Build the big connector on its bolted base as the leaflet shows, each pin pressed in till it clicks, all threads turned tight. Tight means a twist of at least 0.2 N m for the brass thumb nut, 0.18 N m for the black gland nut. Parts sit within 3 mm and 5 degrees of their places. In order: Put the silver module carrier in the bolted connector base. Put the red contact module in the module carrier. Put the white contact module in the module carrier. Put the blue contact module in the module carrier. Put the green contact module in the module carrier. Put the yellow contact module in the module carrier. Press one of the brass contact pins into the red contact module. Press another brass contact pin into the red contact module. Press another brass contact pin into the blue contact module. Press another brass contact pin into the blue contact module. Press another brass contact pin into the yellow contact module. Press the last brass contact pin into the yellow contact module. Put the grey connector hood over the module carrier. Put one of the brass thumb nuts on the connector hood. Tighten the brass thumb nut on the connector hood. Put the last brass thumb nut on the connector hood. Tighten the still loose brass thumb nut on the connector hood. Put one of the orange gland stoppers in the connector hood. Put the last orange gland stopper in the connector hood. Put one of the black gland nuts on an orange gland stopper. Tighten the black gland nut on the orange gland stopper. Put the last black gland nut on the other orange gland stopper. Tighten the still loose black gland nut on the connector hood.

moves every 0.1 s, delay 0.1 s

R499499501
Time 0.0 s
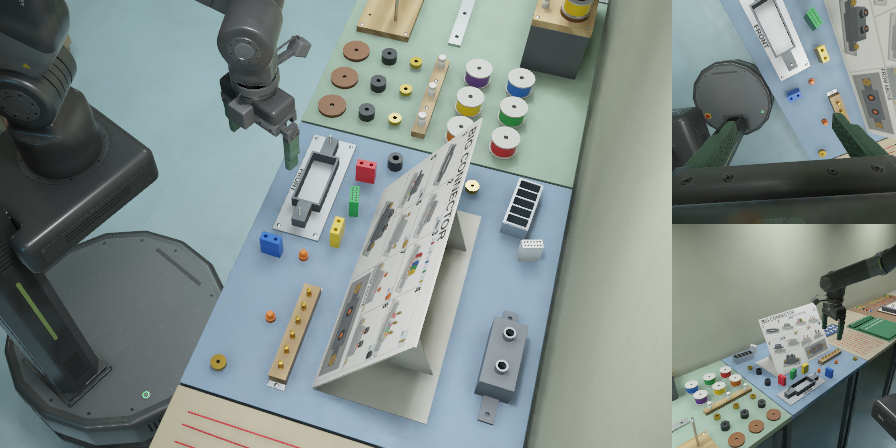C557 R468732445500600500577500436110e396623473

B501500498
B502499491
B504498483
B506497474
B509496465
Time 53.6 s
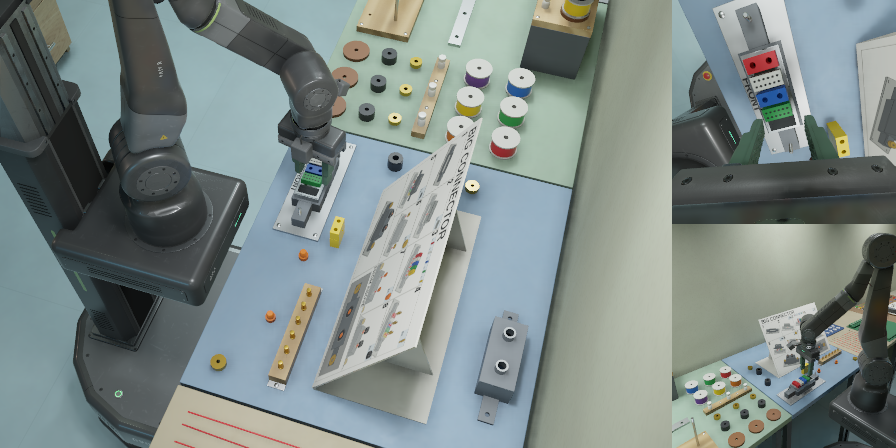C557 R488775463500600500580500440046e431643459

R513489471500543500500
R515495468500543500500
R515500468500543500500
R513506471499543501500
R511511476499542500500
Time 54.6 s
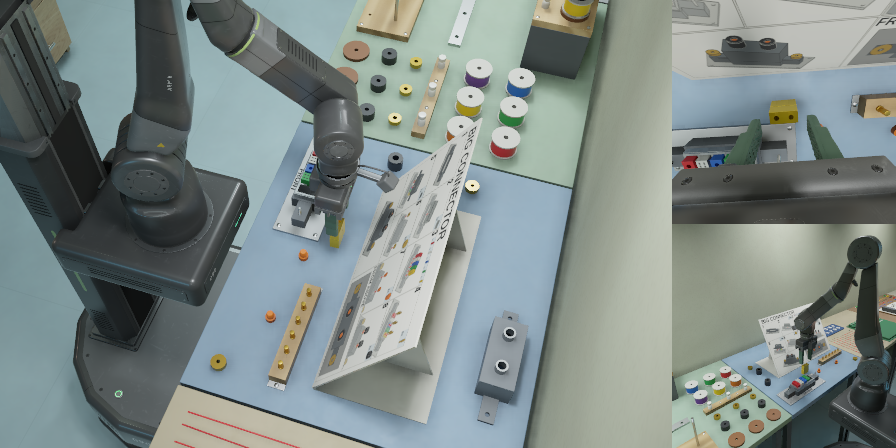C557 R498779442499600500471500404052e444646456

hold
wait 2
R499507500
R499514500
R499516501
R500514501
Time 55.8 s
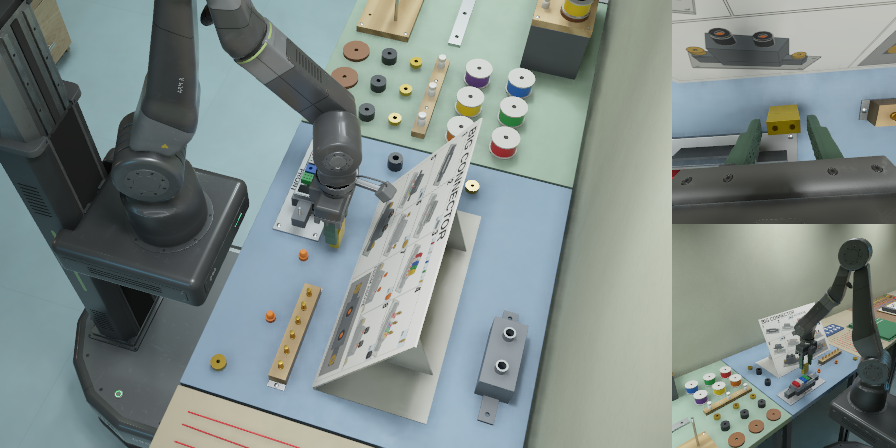C557 R497786442500600500472500404052e451648456

R500500500500500500460
hold
R499499500500500500463
hold
hold
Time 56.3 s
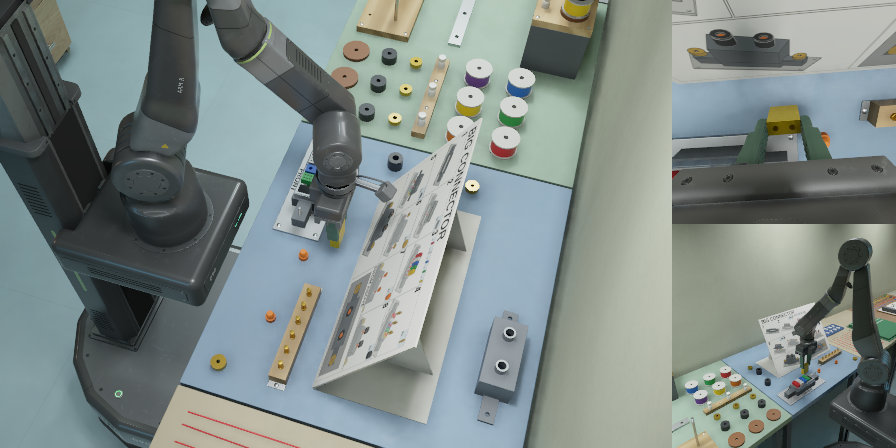C557 R497786442500600500472500404036e451648456

R500500500
hold
hold
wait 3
R498488501500495500500
R497476504500488500500
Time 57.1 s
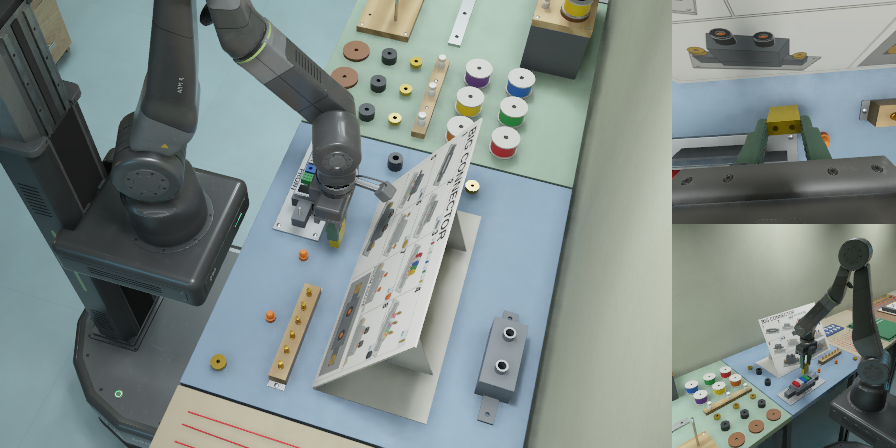C557 R497784442500600500474500403036e449647456

R494470509500476500500
R490470515500464500500
R486473520500459500500
R484477523500458500500
R484483524500457500500
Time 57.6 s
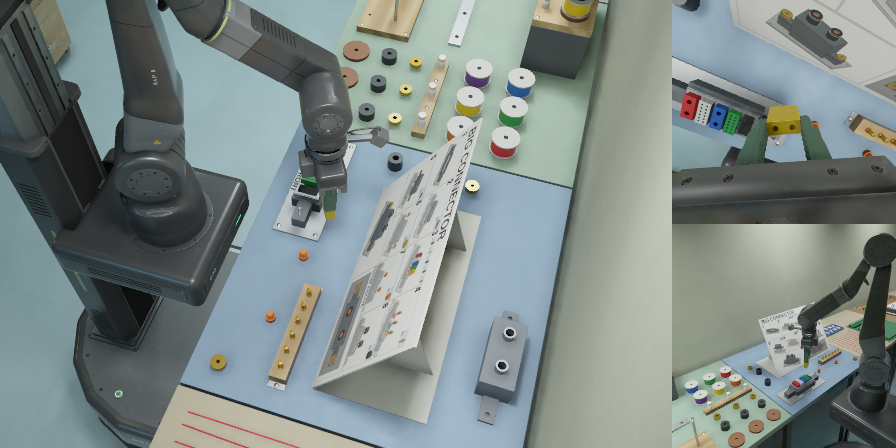C557 R492769451500600500536500407036e428643457

R484489524500457500500
R486496522500458500500
R488502518500459501500
R492508513501465501500
R495512508501474500500
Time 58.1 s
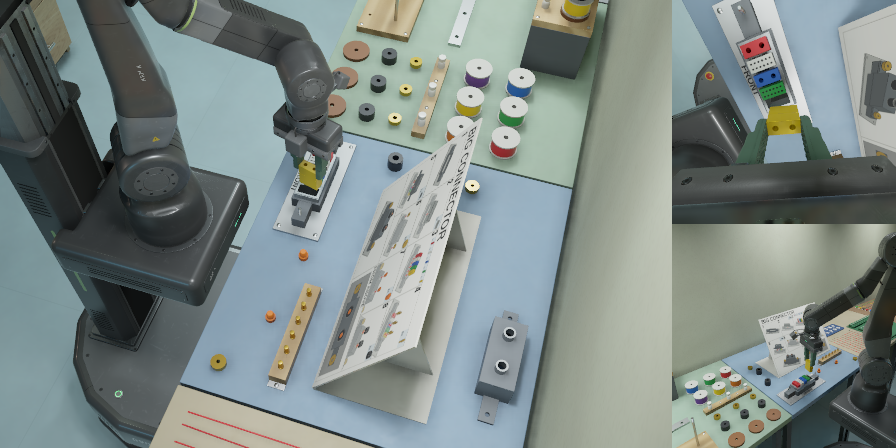C557 R485768461500600500590500457036e421643456

R497515503500486500500
R499514501500495500500
R500509500
hold
hold
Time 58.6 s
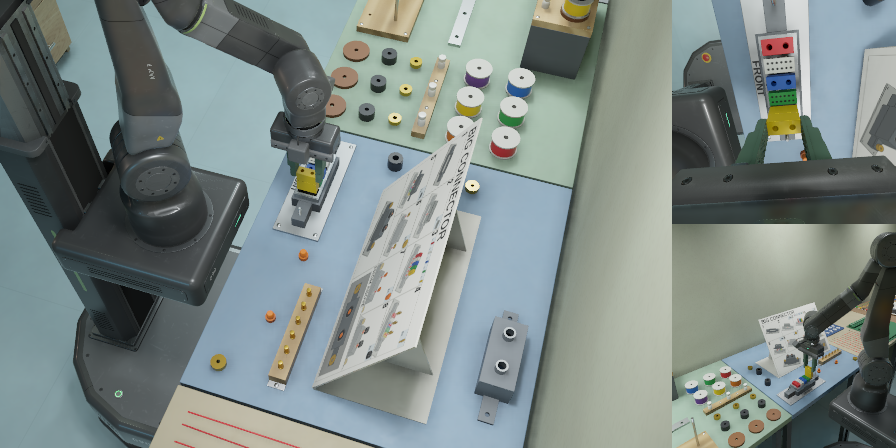C557 R484773462500600500595500469036e426643458

hold
R500501500
R500503500
R500504499
R500505499
R500505500
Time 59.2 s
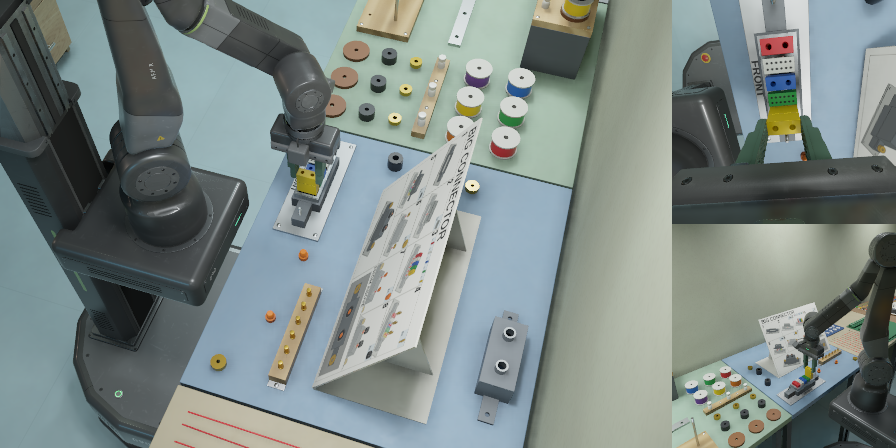C557 R484775462500600500595500469036e428643458

R500506500
R500506500
R500505500
R499505500
R499506499
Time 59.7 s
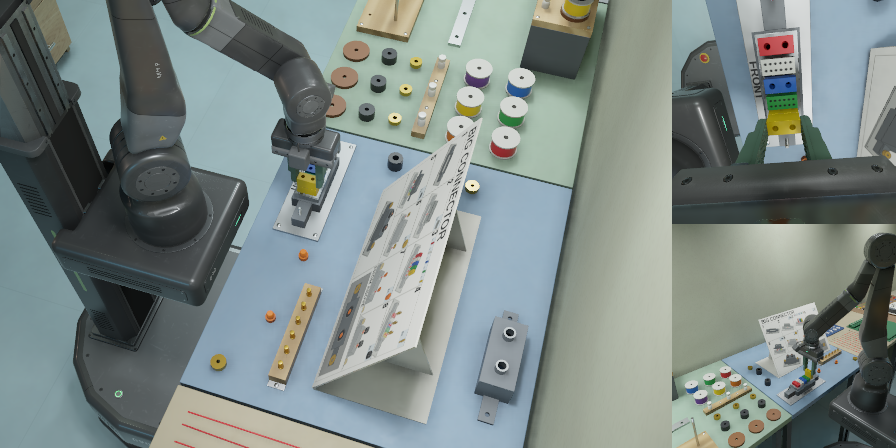C557 R484778462500600500595500469036e431643460

R500506499
R500505500
R500505500
R500505500
R500505500
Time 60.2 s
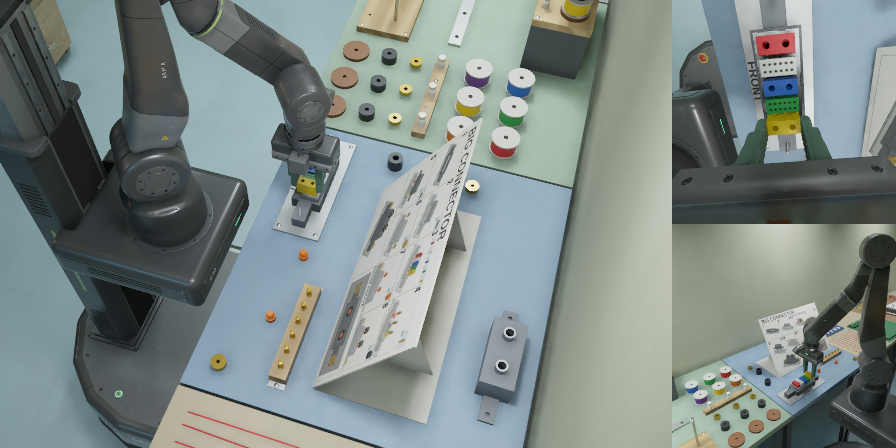C557 R484781462500600500595500469036e434644461

R500505500
R500506500
R500506499
R500504499
R499501500500500500510
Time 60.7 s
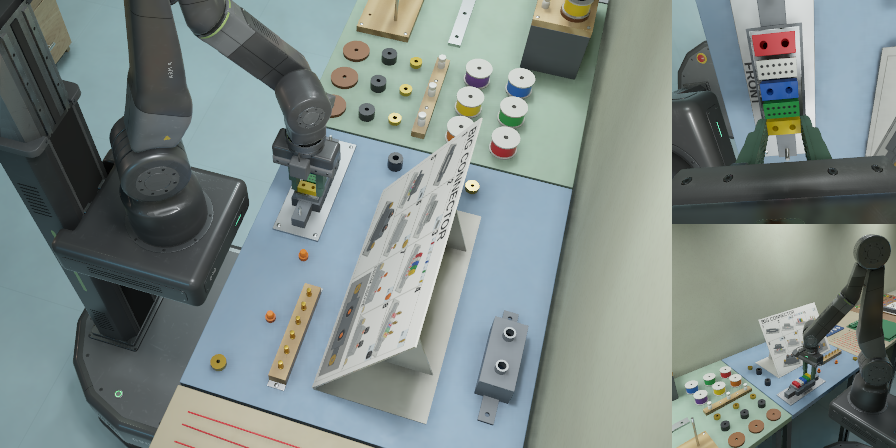C557 R484784462500600500595500469036e439645462

hold
hold
hold
hold
hold
R500489498500502500500
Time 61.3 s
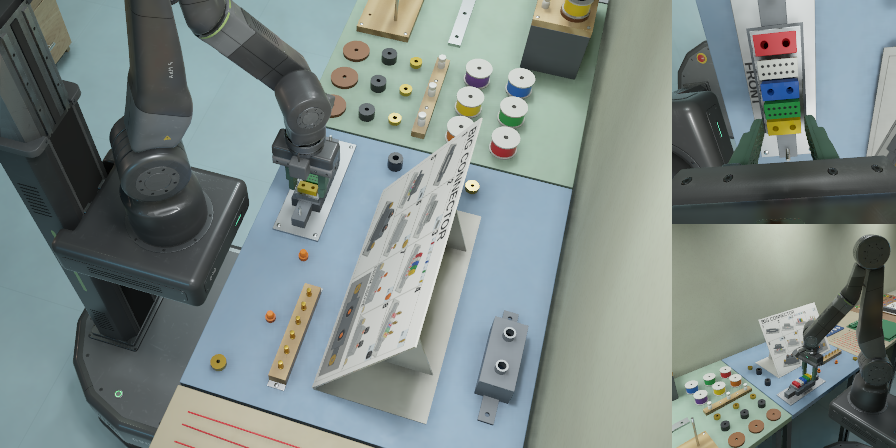C557 R484784462500600500595500469046e439645463

R500478495500506500500
R500473485500518500500
R501475473500530500500
R501479461500536500500
R501485453500538500473
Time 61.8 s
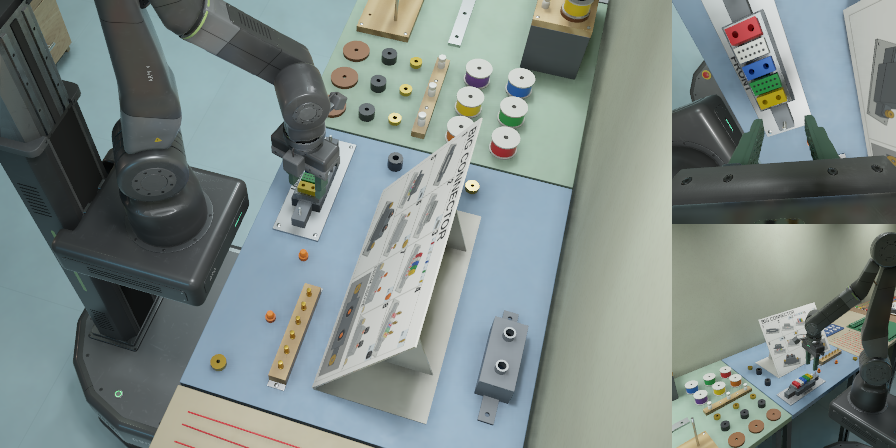C557 R484773454500600500580500441046e427643457

R502491446499539500500
R502497443499538501500
R502503443499538501500
R502508445499539500500
R501514452499538500500
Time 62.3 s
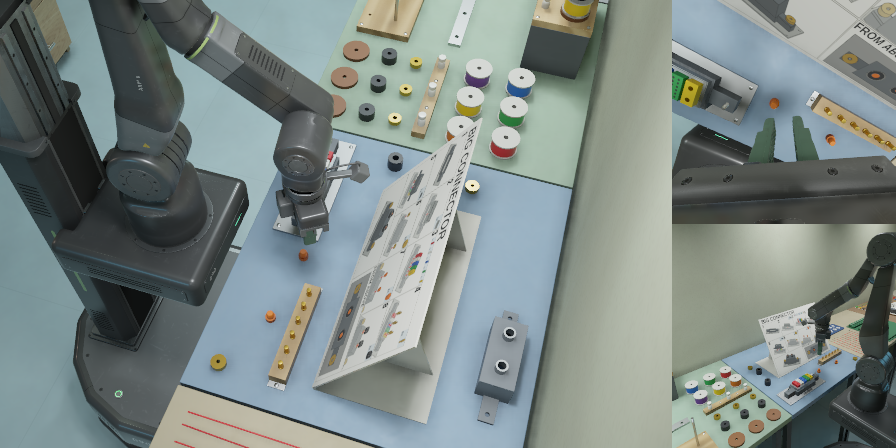C557 R485771422500600501514501401019e431643452

R501519461499536500500
R501520474499528500500
R500518485499518500500
R499511494499509500500
hold
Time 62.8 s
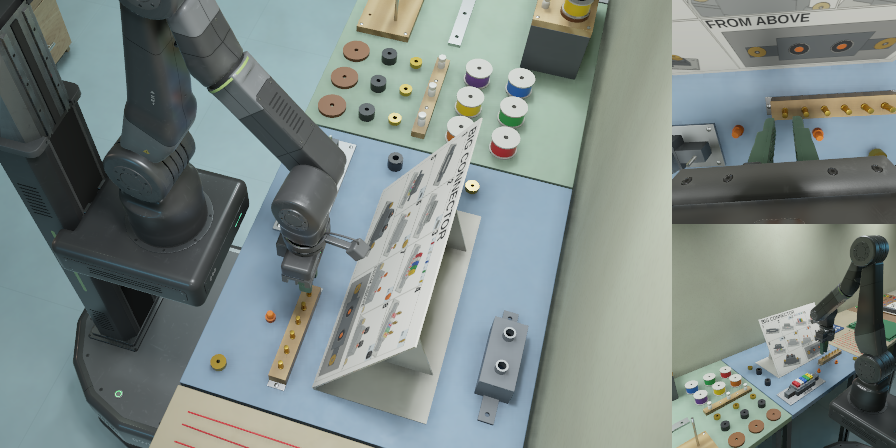C557 R486780410500600500471500404019e443646445

hold
R500500500500500500500
R500501500
R500508501
R500515501
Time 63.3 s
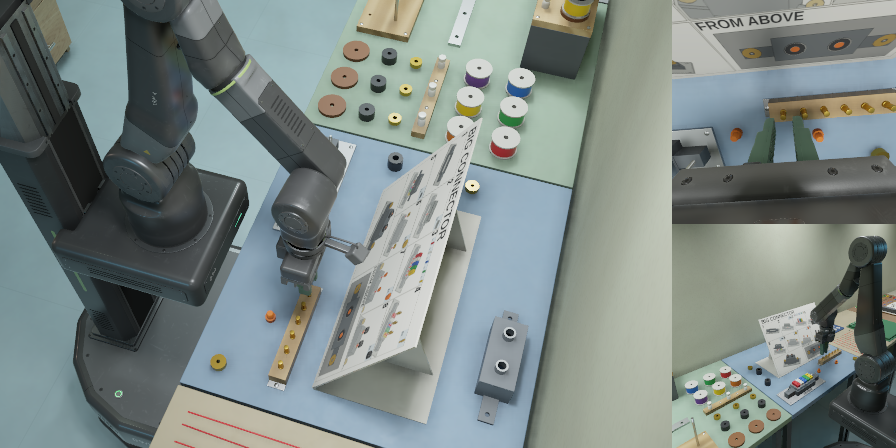C557 R486781410500600500470500405019e446647444

R500518500
R500516500
R500510501
hold
R499500500
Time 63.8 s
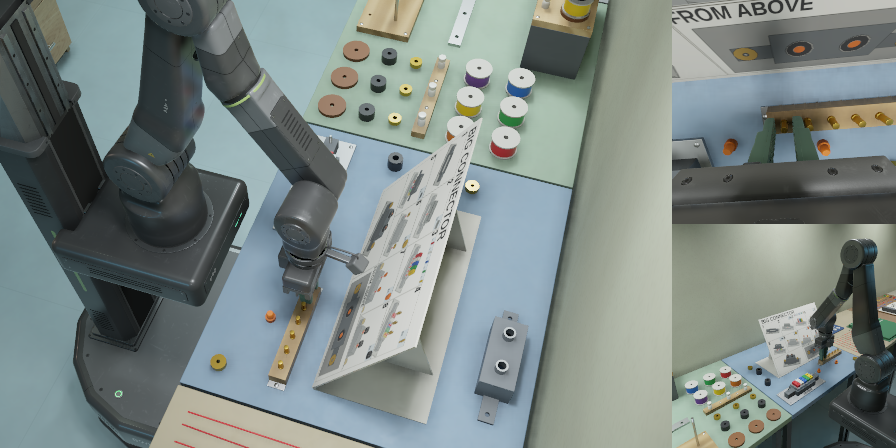C557 R486788410500600500470500405019e452649441

R499499500500500500481
hold
hold
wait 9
R499489501
R499479501
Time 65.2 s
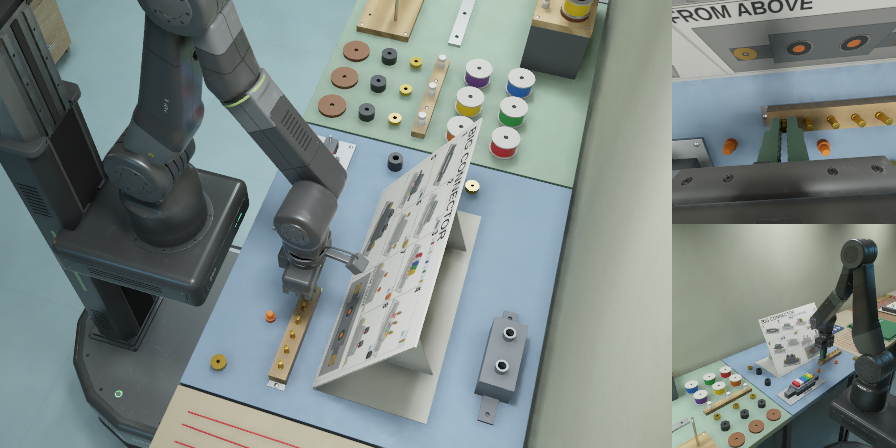C557 R486788410500600500470500405006e450648442

R499476505
R501479511
R503483528
R505486545
R505488555
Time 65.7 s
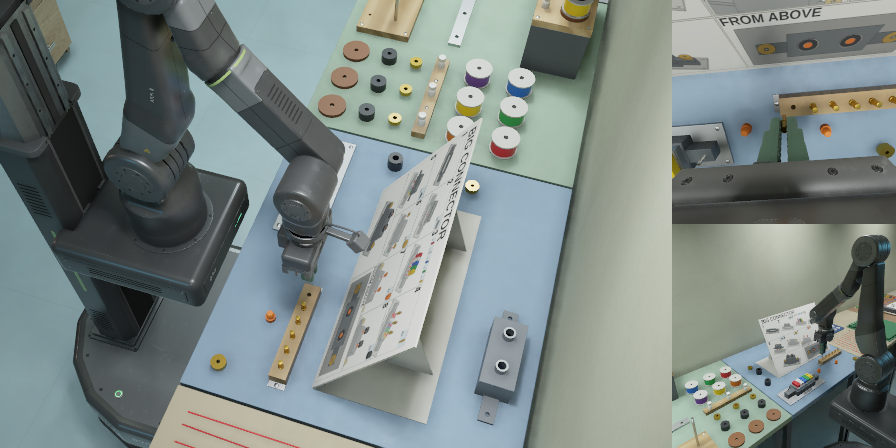C557 R487777418500600500470500405006e438644450

R505490559
R506491560
R506491561
R506494561
R506498561
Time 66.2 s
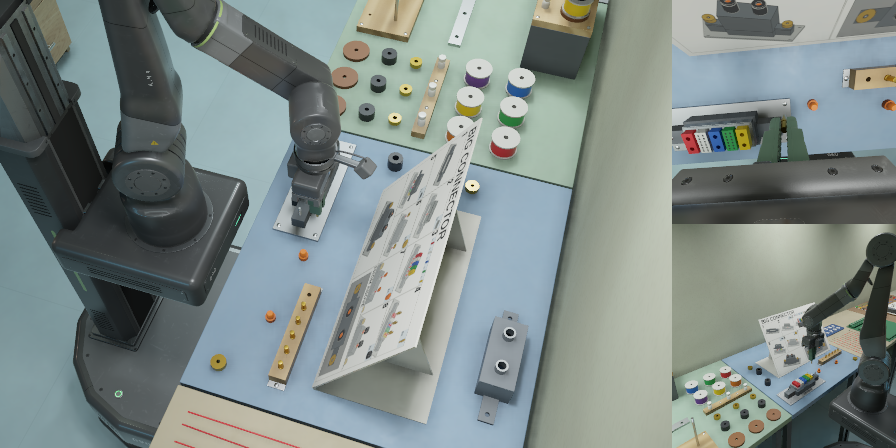C557 R489772447500600499470499405006e430643456

R506500558
R506501553
R505502542
R503503531
R502505520
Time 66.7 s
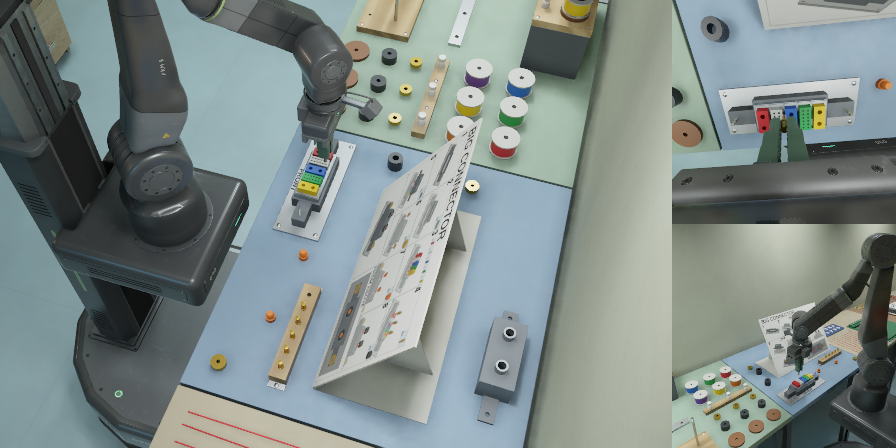C557 R492772477500600499470499405006e433644463

R501507512
R500506505
hold
R500500500
hold
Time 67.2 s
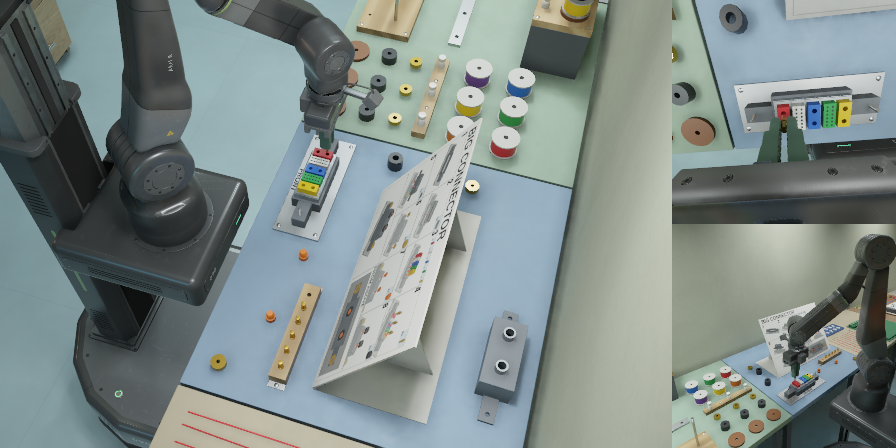C557 R493774482500600500470500405006e435644465

hold
hold
R500500499
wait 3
R500500499
R500502499
R499504500
R499505500
R500505500
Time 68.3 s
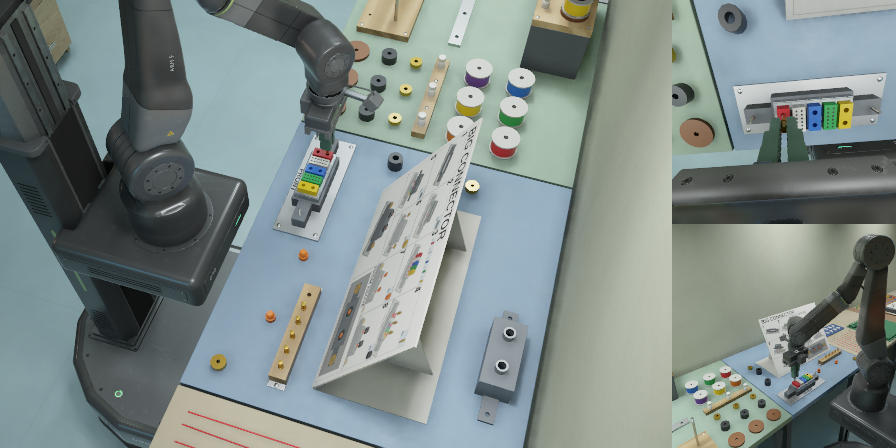C557 R492776482500600500470500405006e437645466

R500506499
R500506499
R500505500
R500506500
R500507499
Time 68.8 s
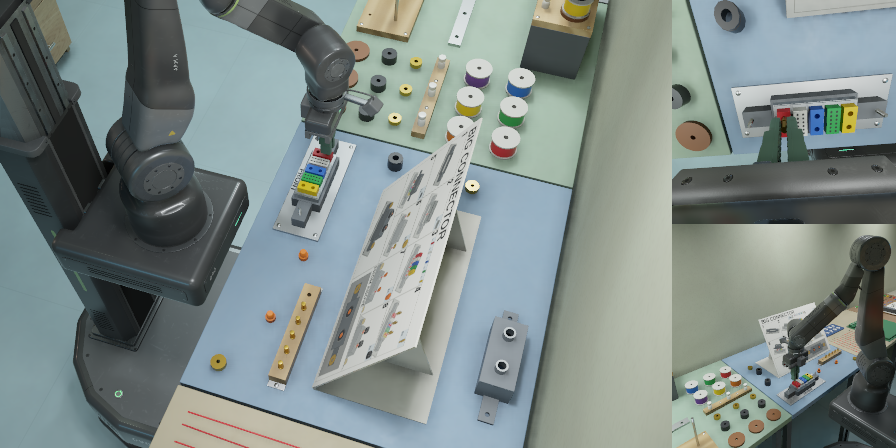C557 R493778482500600500470500405006e440645468

R499507499
R499507499
R499508499
R500507499
hold
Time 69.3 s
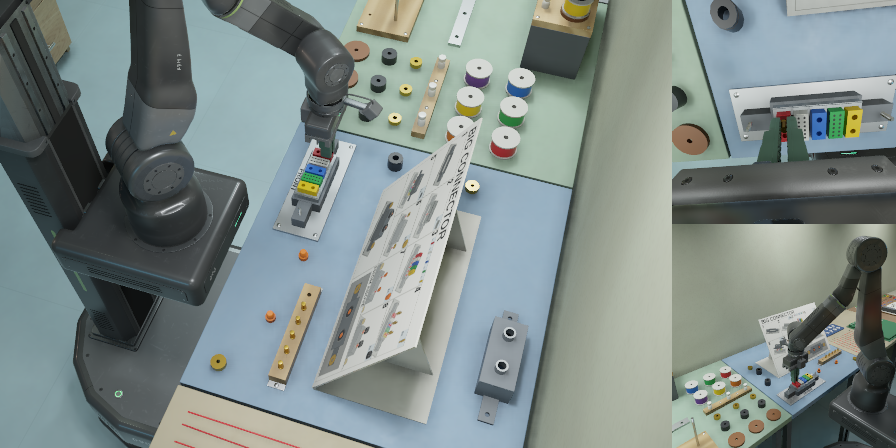C557 R493780482500600500470500405006e441646469

R499504499
R499501499
R499499499
R499498499
hold
hold
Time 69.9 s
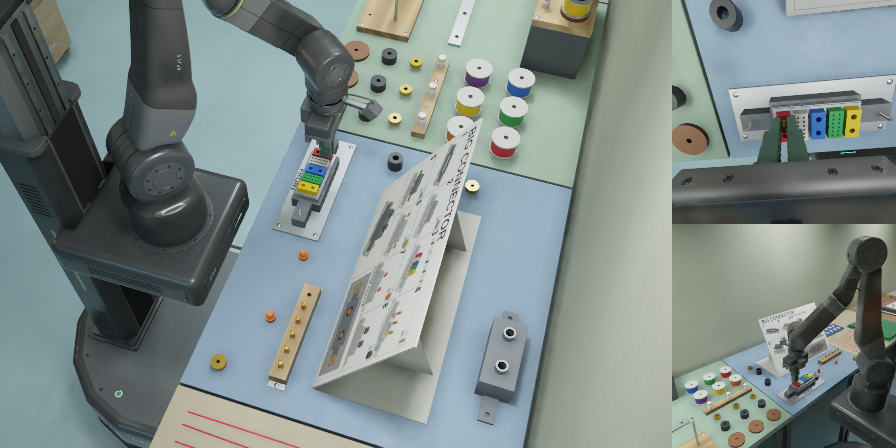C557 R493780482500600500470500405006e441646469

R500499500
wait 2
R500501499
R500502499500501500510
R500501499500501500506
hold
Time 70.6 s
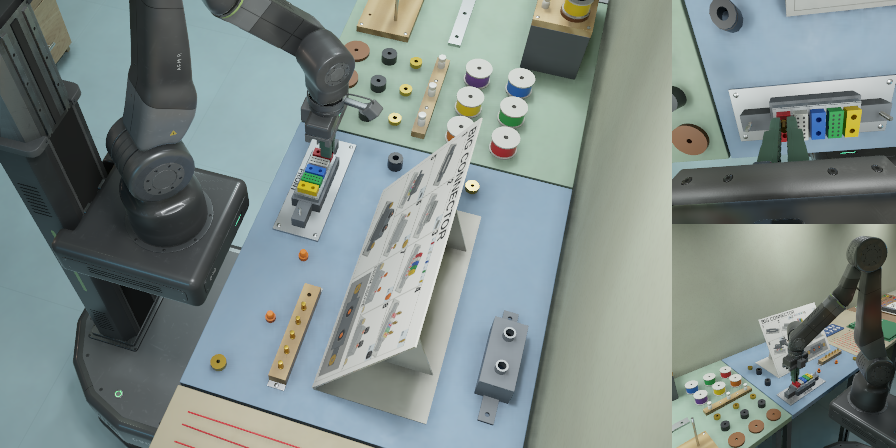C557 R493780481500600500469500405006e441646469

hold
R499495499
R499485497
R498480486
R496483467
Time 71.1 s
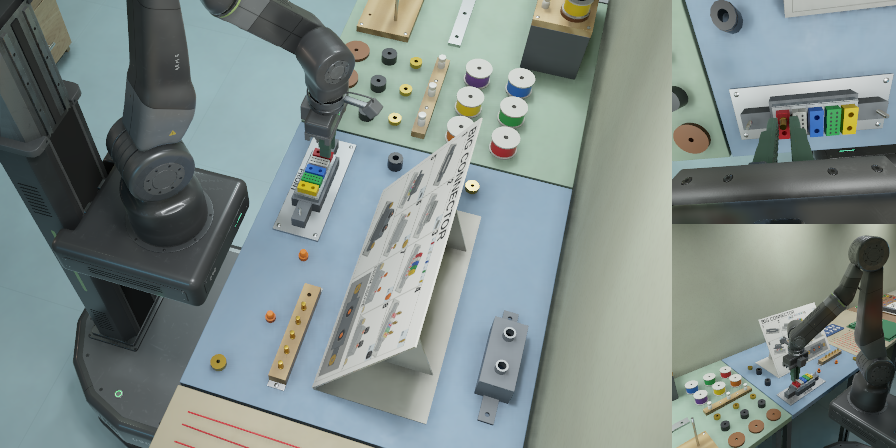C557 R493776480500600500469500405012e436645465

R494488451500500500507
R492491443
R492493440
R492496439
R492500438
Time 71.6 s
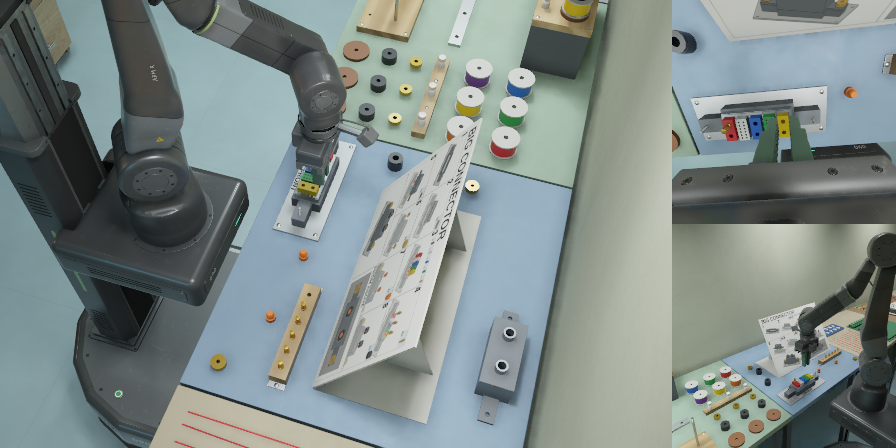C557 R489771453500600501469501405016e428643456

R492507439
R493511439499499500500
R493512439
R493512441
R493511447
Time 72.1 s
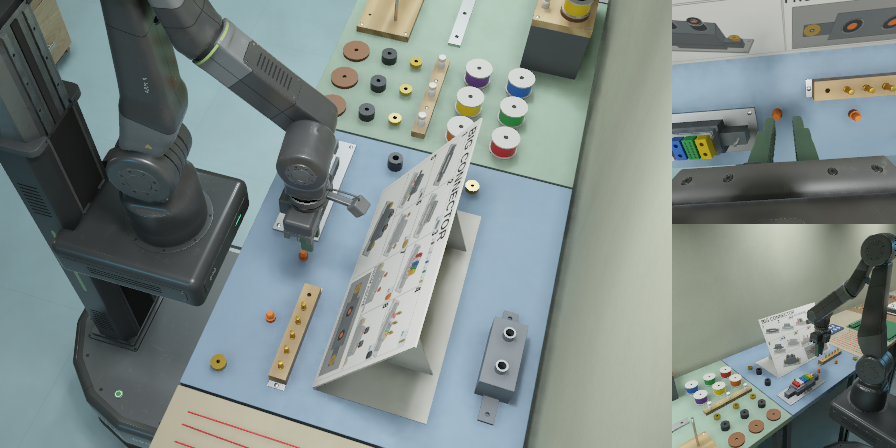C557 R486775421500600501470501405019e437644449

R495511456
R496510468
R497508480
hold
hold
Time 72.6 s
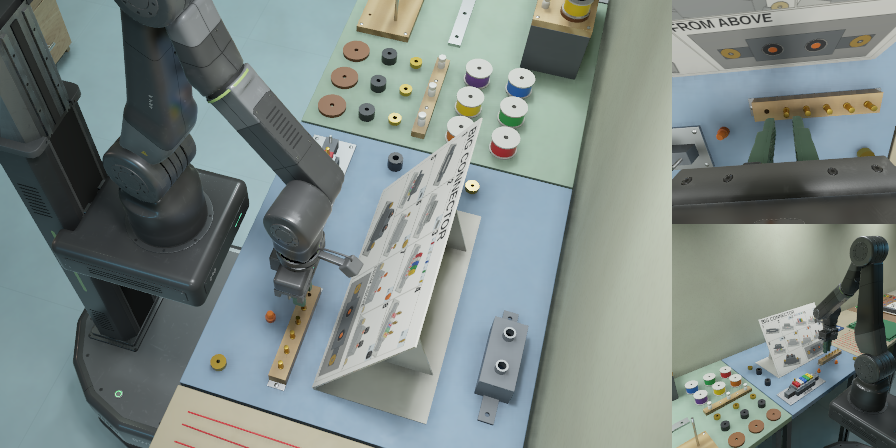C557 R484780403500600501470501405019e445647441

hold
R500500500
R500501500
R500507501
R500514501
